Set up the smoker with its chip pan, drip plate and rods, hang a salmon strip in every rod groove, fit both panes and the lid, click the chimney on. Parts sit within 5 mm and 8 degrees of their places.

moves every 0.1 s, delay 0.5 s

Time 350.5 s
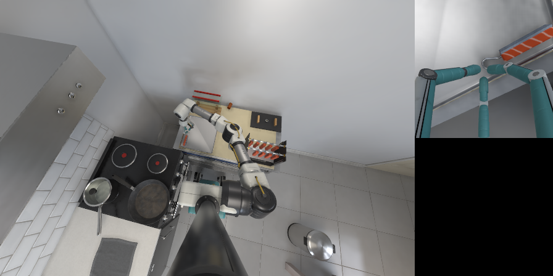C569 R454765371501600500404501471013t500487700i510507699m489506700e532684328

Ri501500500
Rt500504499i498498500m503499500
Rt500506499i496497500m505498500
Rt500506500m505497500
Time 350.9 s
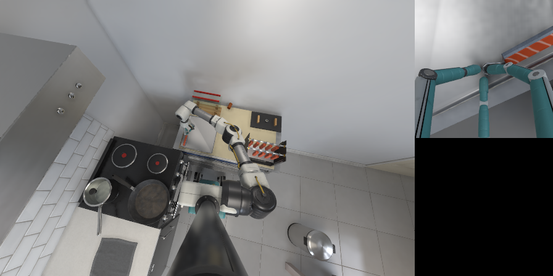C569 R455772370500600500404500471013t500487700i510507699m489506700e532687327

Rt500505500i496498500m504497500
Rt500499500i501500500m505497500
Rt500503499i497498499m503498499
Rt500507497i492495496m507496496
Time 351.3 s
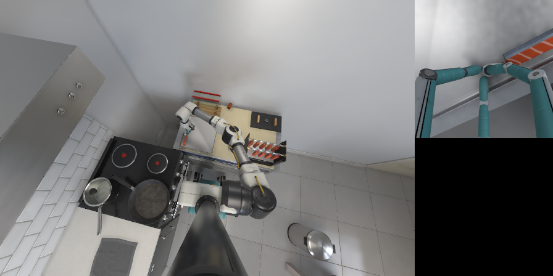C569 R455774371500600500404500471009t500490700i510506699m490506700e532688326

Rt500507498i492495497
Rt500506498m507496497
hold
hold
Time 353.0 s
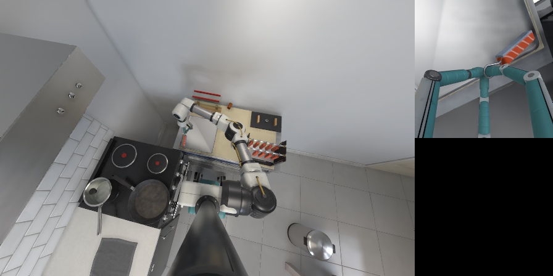C569 R453754363499600500404500470000t500495699i505503699m496503699e536682329

R551460478501480500500e555473504
R560465481501479500500e563472501
R565469483500479500500e569469496
R568471484500479500500e571470491
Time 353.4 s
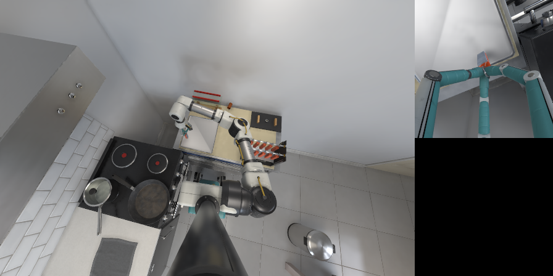C569 R455737353499600501408500461000t500495699i505503699m496503699e541675332

R569471484500479500500
R570471484500479500500
R569471485500479500500
R569471485501479500500
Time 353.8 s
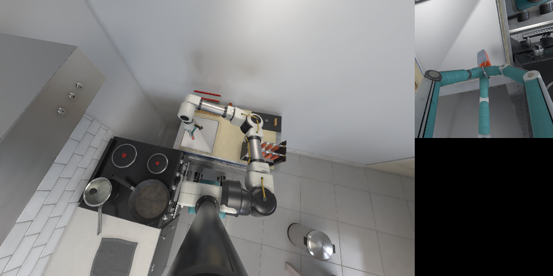C569 R470725346498600503418500442000t500495699i505502699m495503699e556668333

R569471485501479499500
R568471485501479499500e567476461
R568471485501479500500e566474455
R568471486501479500500
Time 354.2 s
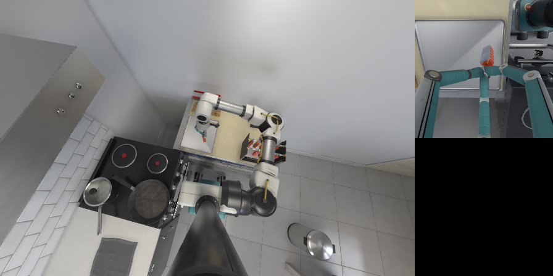C569 R492716342496600503434500425000t500495699i505502699m495503699e578660330

R568471485501479500500
R569471485501478500500
R568471485501478500500
R568472485501478500500
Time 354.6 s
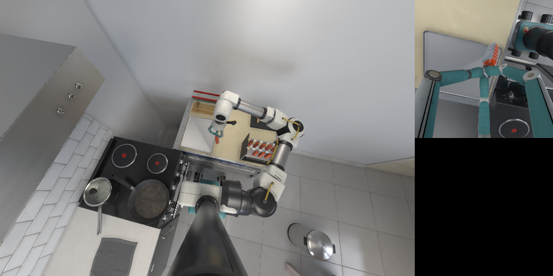C569 R513707338496600503452501412000t500495699i505502699m495503699e598655320

R567472485501478500500
R565473486501478500500
R562476487501479499500e532497440
R555482488500481499500e526498446
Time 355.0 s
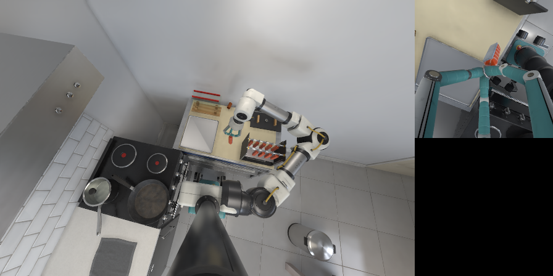C569 R534698334494600504473502404000t500495699i505502699m495503699e617648304

R547490490500484499500e521500452
R536503491500487500500e516504458
R526516493500490500500
R516532495
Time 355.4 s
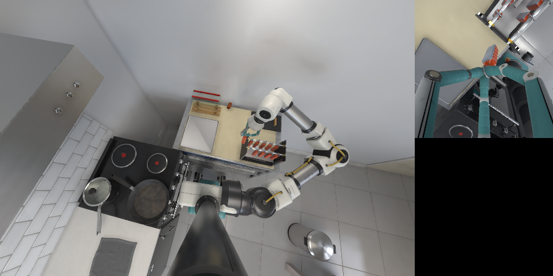C569 R555689330492600504497503400000t500495699i505502699m495503699e630648286

R508545495501496499500
R502555496
R499559496
R498555496
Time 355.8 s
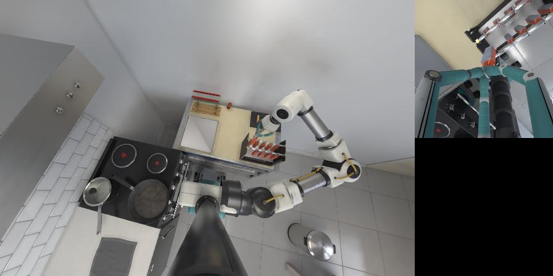C569 R570688327491600502514504401000t500495699i505502699m495503699e636648271

R498547496500500500500
R498535496
R498524496
R498514497
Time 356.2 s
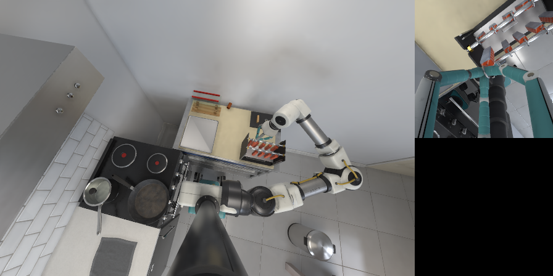C569 R573702326492600503518504402000t500495699i505502699m495503699e638652264

hold
hold
hold
hold
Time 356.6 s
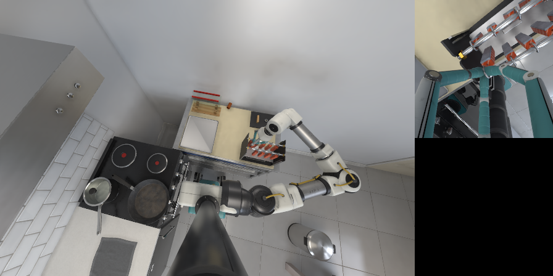C569 R573717325492600502518504402000t500495699i505502699m495503699e639656260

hold
hold
R498498500
R497498500
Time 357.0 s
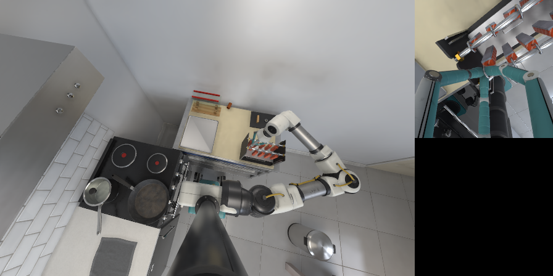C569 R573720324492600502518504402000t500495699i505502699m495503699e639657259

hold
hold
hold
hold
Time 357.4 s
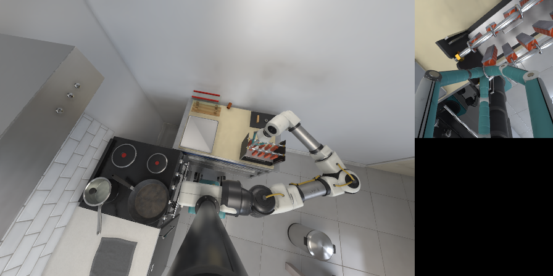C569 R573720324492600503518504402000t500495699i505502699m495503699e639657259

R498500497
R497501496
R497502493
R496503491501500500500
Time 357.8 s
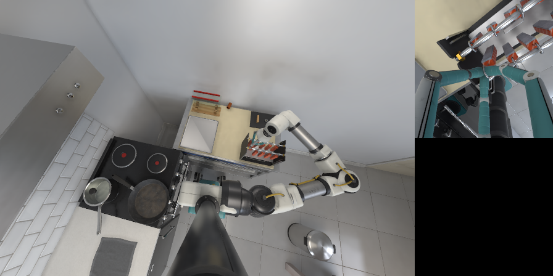C569 R572720325492600503518504402000t500495699i505502699m495503699e639657260

R496504489
R495505487
R496505488
R496505490
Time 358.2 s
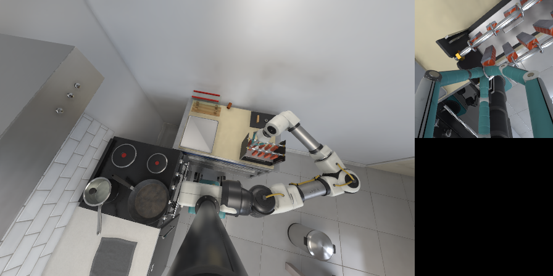C569 R572720324492600503518504402000t500495699i505502699m495503699e639657259

R497504493
R497503494
Rt500501499i497500499m503497498
Rt500496500i503503500m497501499
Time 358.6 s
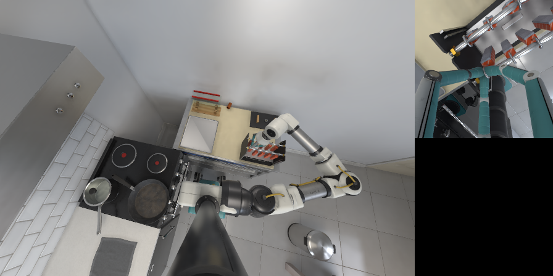C569 R571721321492600503518505402000t500495699i505502699m495503699e640657257

Rt500492501i506505501m494503500
Rt500493501m494503501
Ri504503501
hold
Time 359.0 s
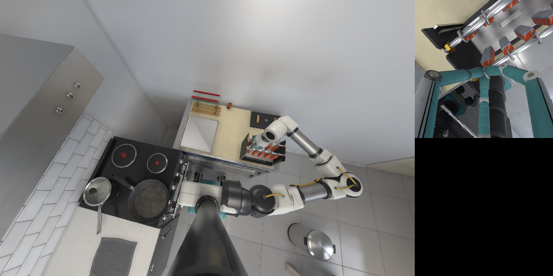C569 R571723319492600503518505402000t500495699i505502699m495503699e640657256

hold
Ri502501500
Ri503501500
hold
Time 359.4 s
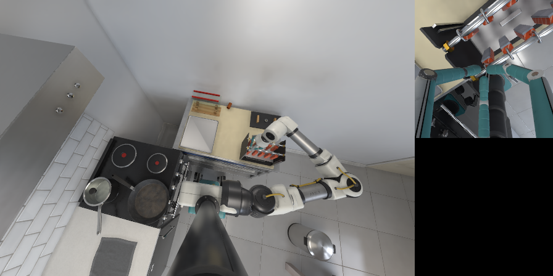C569 R571723319492600503518505402011t500488700i510506699m490506699e640657255

hold
hold
hold
Ri502501501
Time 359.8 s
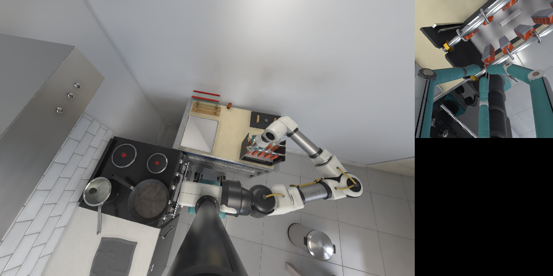C569 R571723319492600503518505402013t500487700i511507699m489506700e640657255

hold
hold
hold
R498489501
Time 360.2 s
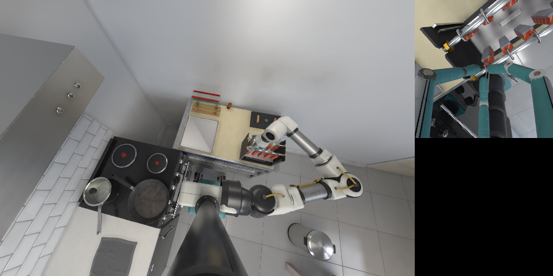C569 R571723319492600503518505402014t500487700i512507699m489506700e640657255

R496480503t500498500i504502501m498501500
R489476512501501500500t500493500i507504501m493504500
R480480523501503500500i505503500e494498530
R469486536502504499500i502501500
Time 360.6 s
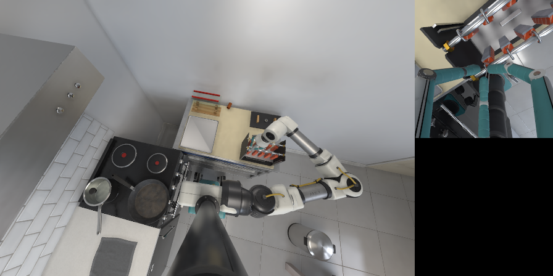C569 R571723319492600503518505402014t500487700i512507699m489506700e640657255

R460490546502506499500i500500499
R455492553503506498500
R452493555503507498500
R451493556503507498500
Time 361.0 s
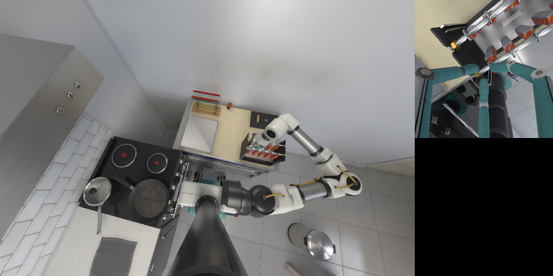C569 R569718321492600504518505402024t500482700i517510700m485509700e640656258

R451493556504507499500
R452493556504507499500
R452493556504507499500
R452493556504507499500e455495550
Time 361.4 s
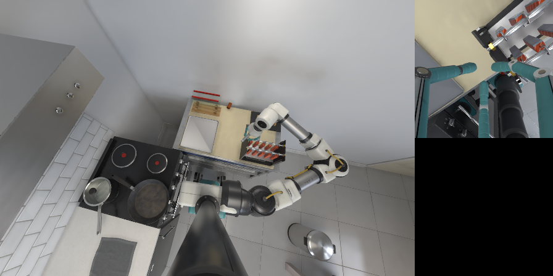C569 R558715335493600506512507401028t500480700i518510699m482510700e634657276

R452493556504507499500e453491547
R452493557504507498500e451490544
R452493556504507498500
R452493556504507499500
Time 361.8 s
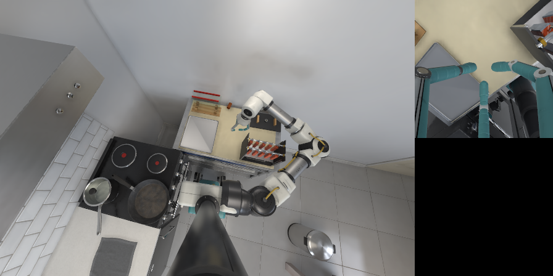C569 R544714353495599509505510401028t500480700i518510699m482510700e622658297

R452493556504507499500
R452493556504507499500
R452493557505507499500
R451493557505507499500
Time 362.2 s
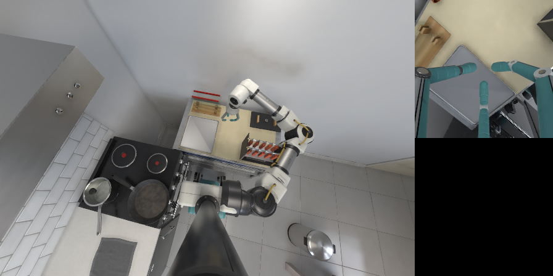C569 R530711371498599513497513401028t500480700i518510699m482510700e607656313

R452494556505507498500
R452494555504507498500
R454496554504507498500
R459505548504506499500
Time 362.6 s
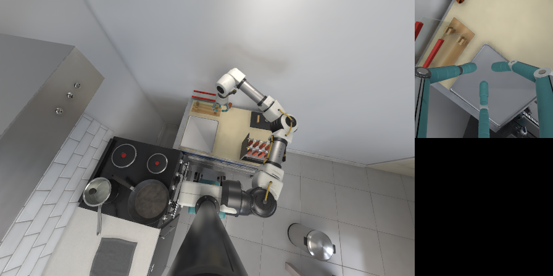C569 R516710389500599516490516402028t500480700i518510699m482510700e589653325

R467516538504505499500
R478523525
R488525514
R495519506
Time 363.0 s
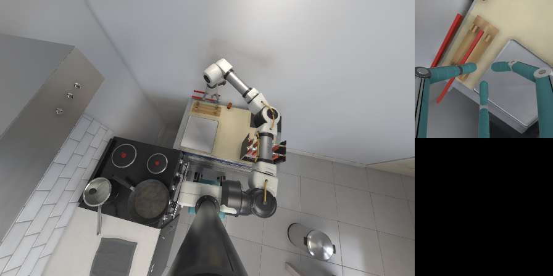C569 R502708407503598519483519403028t500480700i518510699m482510700e568649333

hold
hold
hold
hold
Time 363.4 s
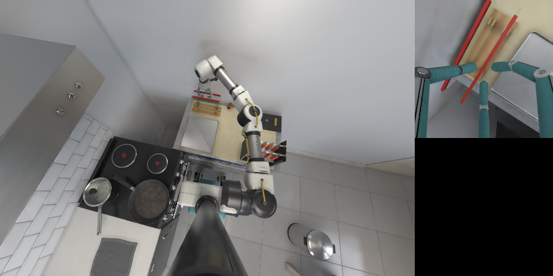C569 R493713419505598521478522405028t500480700i518510699m482510700e548648335

hold
hold
R499499498
hold
